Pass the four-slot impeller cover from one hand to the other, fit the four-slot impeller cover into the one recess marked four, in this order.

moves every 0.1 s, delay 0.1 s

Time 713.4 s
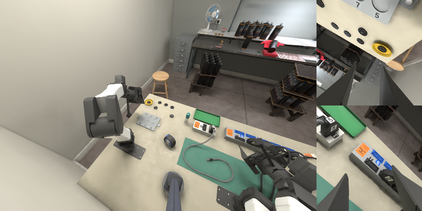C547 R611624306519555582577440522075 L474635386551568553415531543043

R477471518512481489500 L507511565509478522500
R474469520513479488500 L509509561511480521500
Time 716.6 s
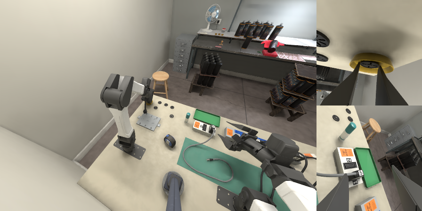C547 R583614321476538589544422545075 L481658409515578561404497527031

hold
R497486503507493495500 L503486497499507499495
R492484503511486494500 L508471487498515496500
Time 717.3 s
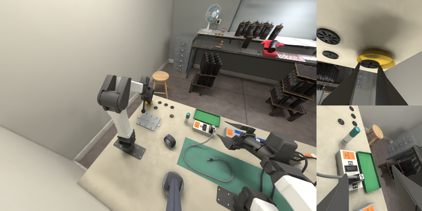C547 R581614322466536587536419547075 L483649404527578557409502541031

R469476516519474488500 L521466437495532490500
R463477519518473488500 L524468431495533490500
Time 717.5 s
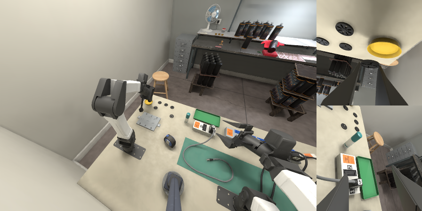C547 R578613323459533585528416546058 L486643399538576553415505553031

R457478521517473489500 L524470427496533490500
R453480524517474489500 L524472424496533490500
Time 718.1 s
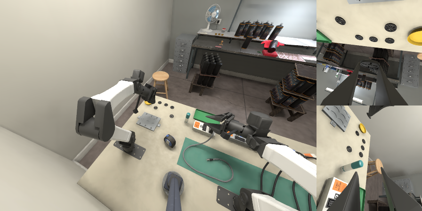C547 R558610333433530568501409541039 L495625375565567536444510582031

R441496520508472491500 L522469439502532490500
R440499518507472491500 L521471443503533490500
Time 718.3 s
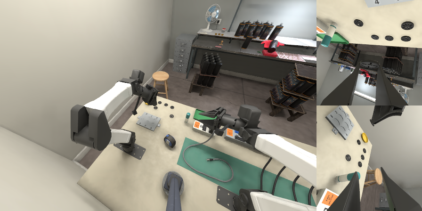C547 R550609337426530561493407536039 L498622367572564527456512589031

R442503515506471491500 L520475450502533489500
R444508511504471491500 L518481456501533490500
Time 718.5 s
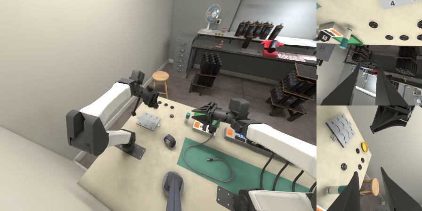C547 R541608341420530552485406530039 L501619360578561518469512594031

R447510509504472492500 L514486468501530490500
R450510509504473492500 L511488479502526490500
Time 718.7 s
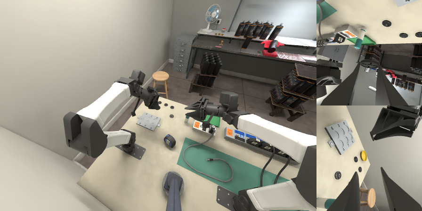C547 R532608344415531543477406524039 L503617355581558507483512598031

R453509514506478493500 L507490491502518493500
R456508519507484494500 L504491498502509495500
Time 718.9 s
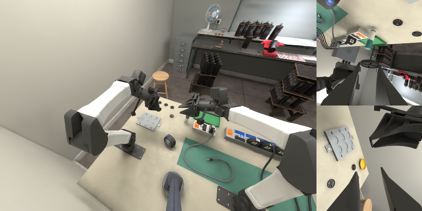C547 R525608347412533534472406518039 L504616352584555498494512599031

R463506519506490496500 L502491501
R470505515504495498500 L501492502
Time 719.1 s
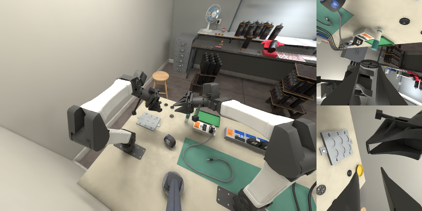C547 R518608350410533529469406511039 L505616352584554495499512599031

R481505509 L501493502501501498500
R489506505 L501493501
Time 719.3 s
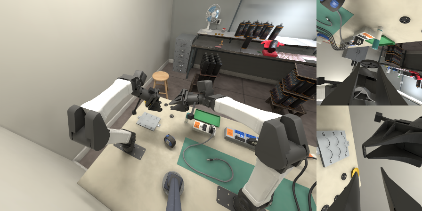C547 R514608352409533527468406508039 L505616352584553495499511599031

L501493501
hold
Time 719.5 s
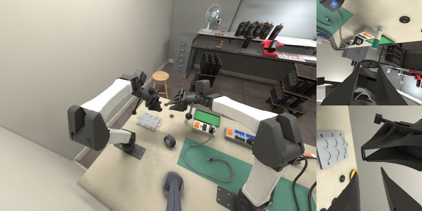C547 R513608352409533526468406508039 L505616352584553495499511599031

hold
R488511507499502501500 L501494501
R480517508499504502500 L501495501500501499500
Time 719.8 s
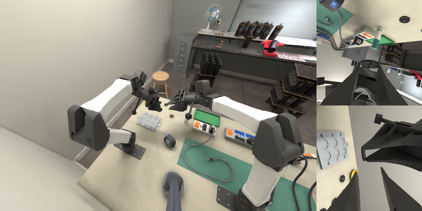C547 R513608352409533527468406508039 L505616352584553495499511599031

R470524506498504503500 L501496501
R466529502497503502500
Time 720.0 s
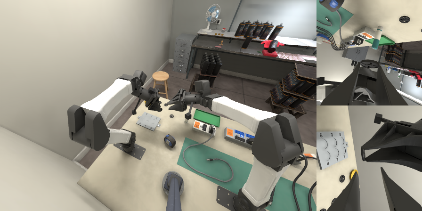C547 R511608352409532528469405508039 L505616352584553495499511599031

R470532498495502501500
R478529497494502500500
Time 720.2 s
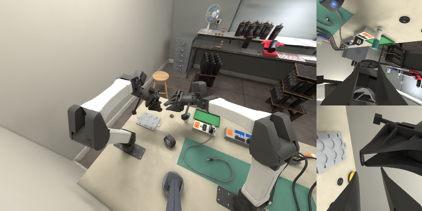C547 R506611352409531527470405508039 L505616352584553495499511599031

R487523499
R494518501496502499500
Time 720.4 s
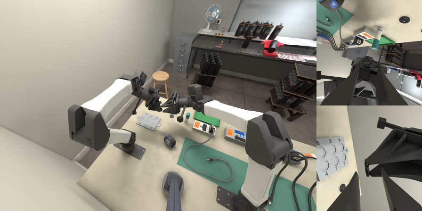C547 R503614350409532526470405511039 L505616352584553495499511599031

hold
R497514502
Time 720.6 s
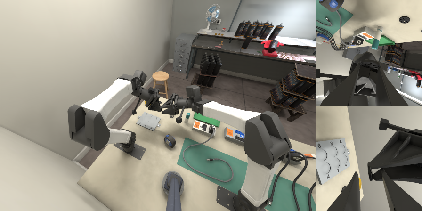C547 R502614350409532527470405511039 L505616352584553495499511599031

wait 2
R497514502498501499461
hold
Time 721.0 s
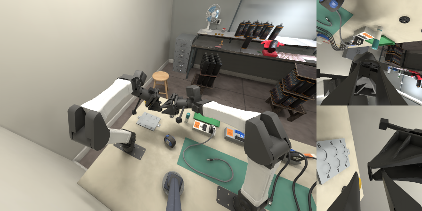C547 R502614350409532527470405511028 L505616353584553495499511599031

hold
hold
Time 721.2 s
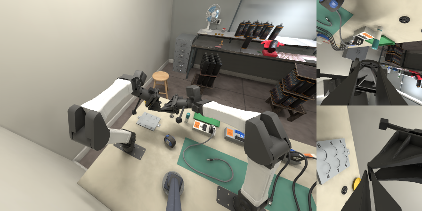C547 R502614350409531527471405512003 L505616353584554495500511599031

hold
hold
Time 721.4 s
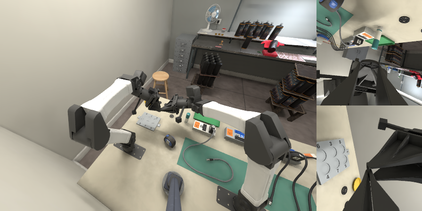C547 R502614350409531527471405512003 L505616353584554495500511599031

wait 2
L501495500500500499524
hold
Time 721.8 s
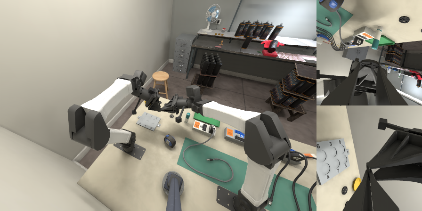C547 R502614350409531527471405512003 L505616353584554495500511599032

hold
hold
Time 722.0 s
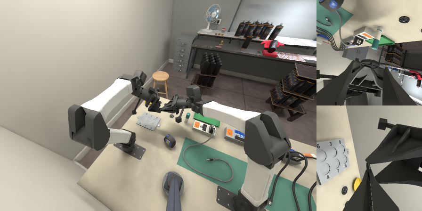C547 R502614350409531527471405512003 L505616353584554495500511599055

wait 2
L494490498499500499500
L482480495
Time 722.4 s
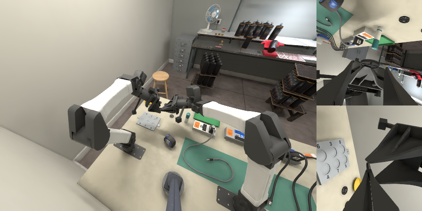C547 R502614350409531527471405512003 L505616353584554495499511599055

R499513502498504497500 L474474501498496499500
R501508502496510494500 L471476516497489501500
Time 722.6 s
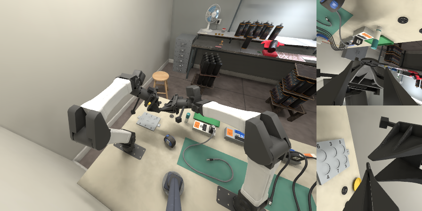C547 R502614351409532527471405513003 L501613354584554498496510599055

R502508503494515492500 L476481529498485501500
R502510504494519491500 L480483541500481501500
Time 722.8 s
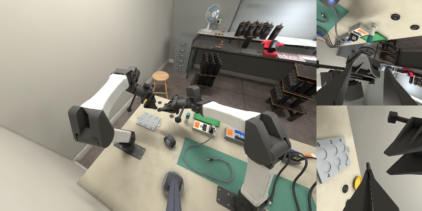C547 R502616352411534531469406515003 L497610358584554504489510599055

R500517507494522490500 L484480551503479500500
R497528513495525489500 L487475560505477500500
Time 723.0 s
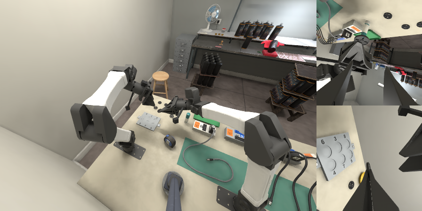C547 R502619352416539536466408521003 L494608362583554510481512597055

R494540517495527488500 L491476560505480500500
R493548517494528488500 L496481550504485500500
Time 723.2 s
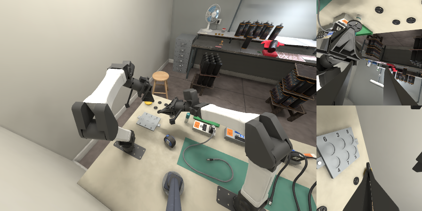C547 R501623354422545543463411527003 L493605369582554518472510596055

R489548518496526490500 L498488535
R484546520497524492500 L499494521501494501500
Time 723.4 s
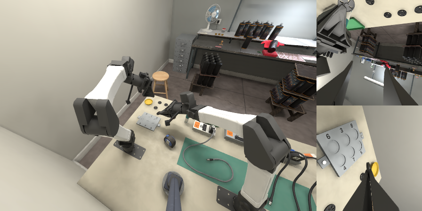C547 R499629355431550552462413533003 L493604375581553523467510594055

R484549516497518494500
R487554507496511495500 L499496510
